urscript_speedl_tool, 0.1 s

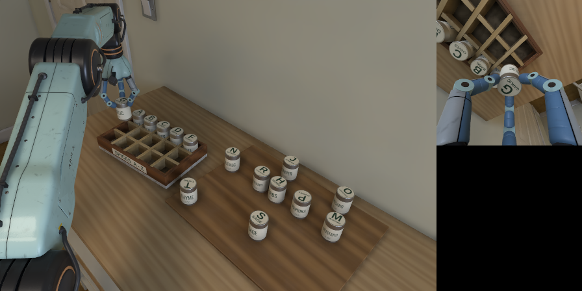R -292 528 889, 0 100 1, -94 0 34, 38, tips 0 -26 146, 23 14 146, -23 14 146. Base. Camera 678, 1 62 79, 100 -1 0

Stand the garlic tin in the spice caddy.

speedl(in_tool([0.013, -0.005, 0.070, 0.00, 0.00, 0.00]), a=5)
rq_move(214)
set_thumb([0.000, 0.000, 0.000])
set_index([0.000, 0.000, 0.000])
set_middle([0.000, 0.000, 0.000])
set_base([0.000, 0.000, 0.00])
